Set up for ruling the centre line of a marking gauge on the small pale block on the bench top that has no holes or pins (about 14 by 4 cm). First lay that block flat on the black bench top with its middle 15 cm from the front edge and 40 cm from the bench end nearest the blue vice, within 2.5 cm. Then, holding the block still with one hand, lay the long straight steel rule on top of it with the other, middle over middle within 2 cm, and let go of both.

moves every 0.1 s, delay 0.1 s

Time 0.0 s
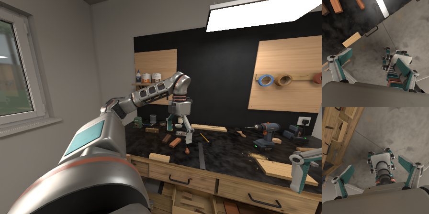C512 R576548274500600500548500412144e605506198 L523563374500600501548501412144e446531374

hold
R500503500 L500503500
R501510501e499501497 L501510500e498500497
R502520501499500501500e500506497 L502520501499500501500e497504496
R503529501e503514498 L502529501e498510497
R503535502e508520500 L502535501499500501500e498516498
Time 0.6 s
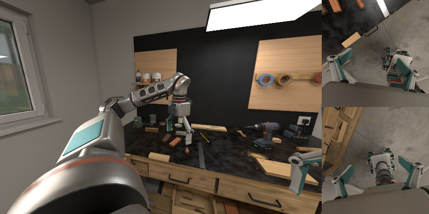C512 R576549274500600500548500412144e604504197 L522564374499600500548501412144e444529373

R502534501500500501500e510523501 L502534501500500501500e499520500
R501531500500500501500e511524502 L501531500e500523501
R501528500e512524503 L501528500e501525502
R501526500e512523504 L500526500e501525502
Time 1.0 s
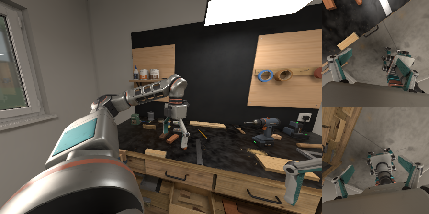C512 R570551271498600499548500412144e601502194 L517566371498600500548501412144e438526370

R499523500e511521504 L500523501e500524502
R498521499e510520504 L499521500e500523501
R498519499e510519504 L499519499e499523500
R498514499500500499500e507516504 L498514499500500499500e498520498
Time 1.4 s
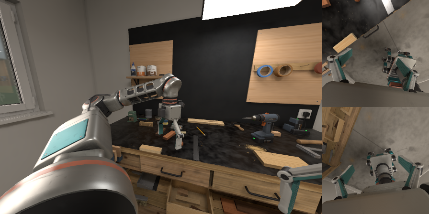C512 R564551268498600499548500412144e599502192 L511565368498600500548501412144e432527367

R497505499501500498500e502507501 L498505498501500499500e495508495
R496498498 L497498499e495499495
Le497494496
L499500500500500500500
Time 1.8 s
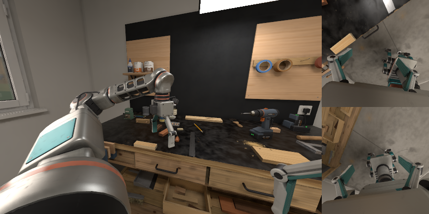C512 R556545263500600500548500412144e592496189 L503560363500600501548501412144e423522362

hold
hold
R501504504500500500460 L505501504500502499460
R500508510501500499460 L512501509500505497460
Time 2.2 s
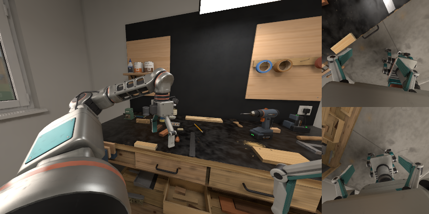C512 R556546263500600500548500412144e593496189 L503561363500600501548501412144e423522362

R502518521503500499460 L524504520500510494460
R504525530506500499500 L534505529501515491460
R503533538510500500460 L541503535501518488460
R501539543514499501460 L545501538501519486460
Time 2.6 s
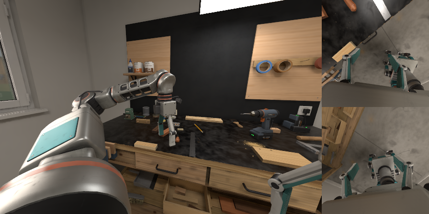C512 R556551269501600503548502412106e593499193 L510561369505600500539498408104e426521363

R499543543517500503460 L547501540501520485460
R498542540520500506460 L548503541502520485460
R496538533522501508460 L547507541502520485460
R495534528524501509471 L547511541502520485469e524507510
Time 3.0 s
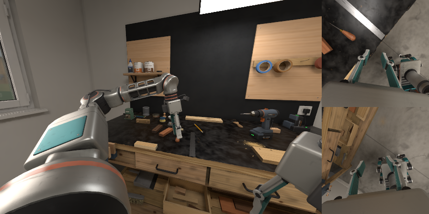C512 R557565284498598521548519414064e600512198 L525562382521598498515494401031e433520365

R496530524524501510500 L546520540502520485500
R497527522524501510500 L545528540502519485500
R498524520523501511500 L543534538502518486500
R498521519523501511500 L539535534502516487500
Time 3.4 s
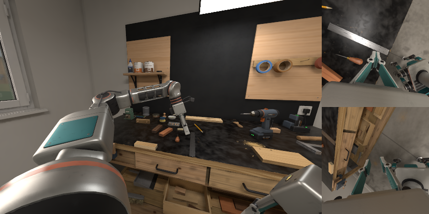C512 R555576293488588547543547423035e610530194 L541568396535593492490495401000e442522368

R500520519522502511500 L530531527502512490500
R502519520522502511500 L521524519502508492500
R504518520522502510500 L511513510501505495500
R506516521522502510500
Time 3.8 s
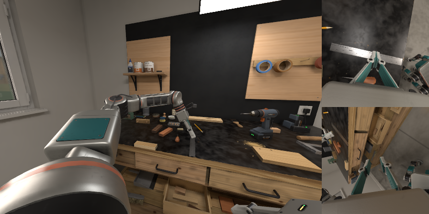C512 R555583300479570568534571438035e616551187 L552579406544589486473498404000e451526371

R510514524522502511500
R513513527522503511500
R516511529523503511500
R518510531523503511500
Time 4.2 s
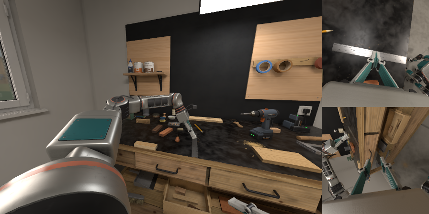C512 R558588308474547584522588458035e616574181 L554580407546588486471499404000e452527372

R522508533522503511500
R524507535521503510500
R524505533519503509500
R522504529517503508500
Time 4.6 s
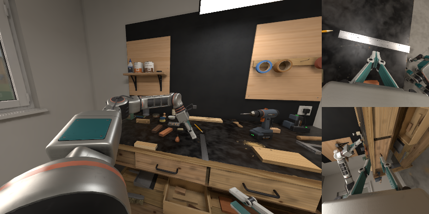C512 R565591320472520594509598482035e609594180 L554580407546588486471500404000e452527372

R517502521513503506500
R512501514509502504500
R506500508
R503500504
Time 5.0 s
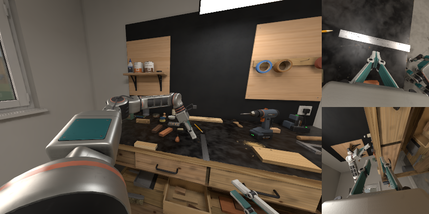C512 R571592328474502596500600498035e605599183 L554580407546588486471500404000e452527372

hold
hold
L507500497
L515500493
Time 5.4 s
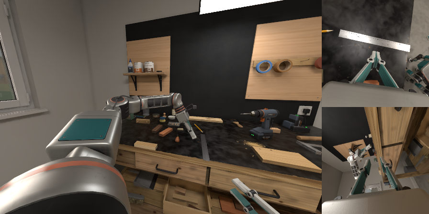C512 R572592329474500597500600500035e605599183 L554580407546588486471499404000e452527372

L528499486
L537500481e527493499
L537505481e527497500
L529512485
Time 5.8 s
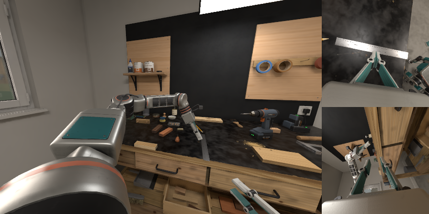C512 R572592329474500597500600500035e605599183 L563580402546588486471500404000e458524371

L517518491
L507520496
L502517499
L501512499
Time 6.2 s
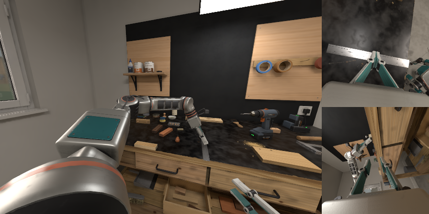C512 R572592329474500597500600500035e605599183 L569585399545588486471499404000e464526372

L501506495
L503504489
L506504480
L508504470
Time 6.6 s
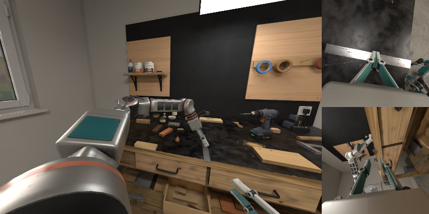C512 R572592329474500597500600500035e605599183 L570588397546588486471500404000e463526372

L511503459
L513503453e499495498
L513503453e503497499
L511503458
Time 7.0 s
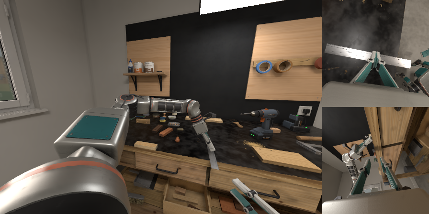C512 R572592329474500597500600500035e605599183 L574587386546588487471500404000e463524371

L508503467
L506502477
L503494487
L502485494
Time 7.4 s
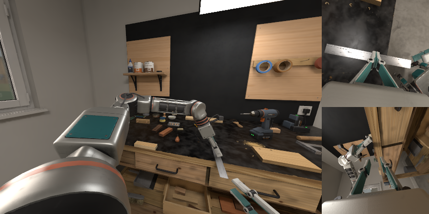C512 R572592329474500597500600500035e605600183 L577587373546588486471500404000e463522371

L501484498
hold
hold
hold
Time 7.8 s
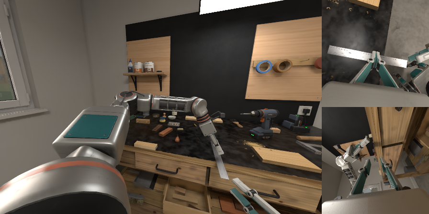C512 R572591329474500597500600500035e605600183 L577583372546588486471500404000e464520370

hold
L495495501500500500520
L489492503
L478487506
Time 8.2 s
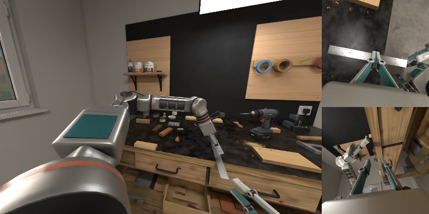C512 R572592329474500597500600500035e605600183 L576582372546588486471500404000e463520370

L467483509500500500525
L454481512
L444483514500500501512
L436487516e445526500
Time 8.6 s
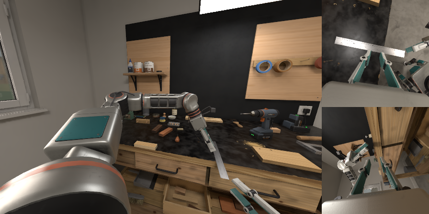C512 R572592329474500597500600500035e605599183 L564576376547587486471500404036e453521370

L433490517500500501512e445538500
L431493518
L431495518500500501513
L431496517
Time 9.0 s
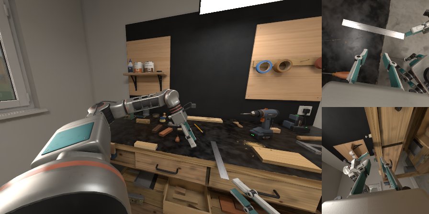C512 R572592329474500597500600500035e605599183 L541573382547587487472500404060e433534370

L432497516
L432498517
L431499517
L431501517
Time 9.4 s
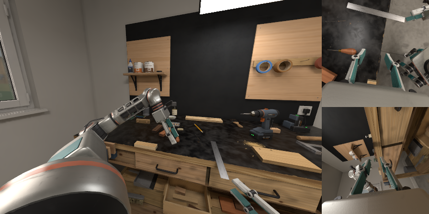C512 R572592329474500597500600500035e605599183 L518571388547587487472501404069e422557368

L430502517
L430502517
L430502518
L430502518
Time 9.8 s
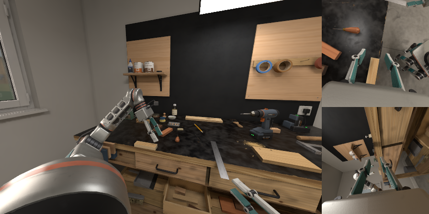C512 R572592329474500597500600500035e605599183 L494572393548587486472500404069e417572363

L431502518
L438501516
L446500513e470482482
L460500510e476481486
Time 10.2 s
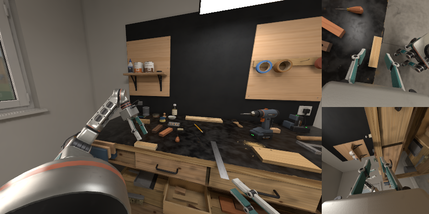C512 R572592329474500597500600500035e605599183 L473572399547587486472500404069e407572357

L472500507e484485489
L486500504e493492495
L494500502e498495497
hold
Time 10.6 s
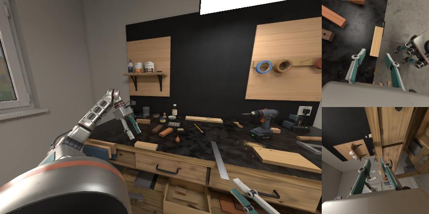C512 R572592329474500597500600500035e606599184 L462573402546587486472500404069e401568353

hold
hold
L501504500500500500497
L503510499
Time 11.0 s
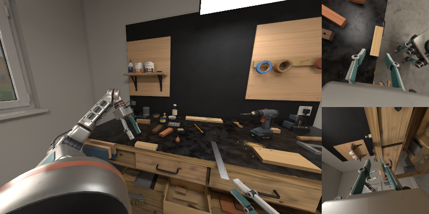C512 R572593329474500597500600500035e605599183 L462573402546588486472500404069e400568352

L504518499e496510495
L506524498500500500495e495511493
L507527498e494510492
L509525497e495509493
